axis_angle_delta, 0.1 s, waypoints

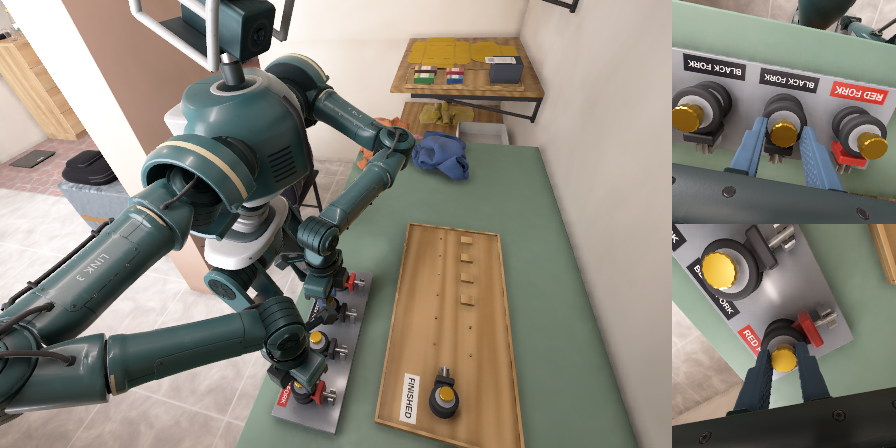R 245 -357 80, 0 0 -100, 96 -29 0, 25. L 239 -177 82, 0 0 -100, 2 100 0, 35. Base. Camera 423 -552 703, -27 68 -68, 95 30 -7

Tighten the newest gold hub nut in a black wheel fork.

right position: 0.0 0.0 0.1; rotation: 0.00 0.00 -1.00 10.3; gripper: 1.2
left position: 0.0 0.0 0.0; rotation: 0.00 0.00 -1.00 13.6; gripper: 1.3
base: 0.0 0.0 0.0
